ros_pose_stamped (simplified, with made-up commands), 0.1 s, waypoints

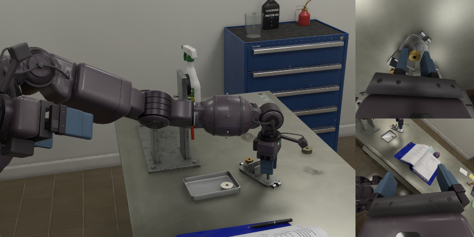R 497 -40 499, 21 85 -48, 92 -1 38, 94. L 505 735 55, 0 0 -100, 16 -99 0, 31. Camera 1024 -474 800, -53 75 -40, 82 56 -4
right_pose: {position: {x: 0.4973, y: -0.0403, z: 0.4994}, orientation: {x: -0.541, y: -0.670, z: -0.460, w: 0.216}}
right_gripper: {position: 0.0940}
left_pose: {position: {x: 0.5046, y: 0.7347, z: 0.0553}, orientation: {x: 0.997, y: 0.081, z: 0.001, w: 0.001}}
left_gripper: {position: 0.0306}

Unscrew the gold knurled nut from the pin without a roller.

right_pose: {position: {x: 0.4975, y: -0.0403, z: 0.4995}, orientation: {x: -0.542, y: -0.670, z: -0.461, w: 0.214}}
left_pose: {position: {x: 0.5041, y: 0.7349, z: 0.0653}, orientation: {x: 0.997, y: 0.074, z: 0.003, w: 0.002}}
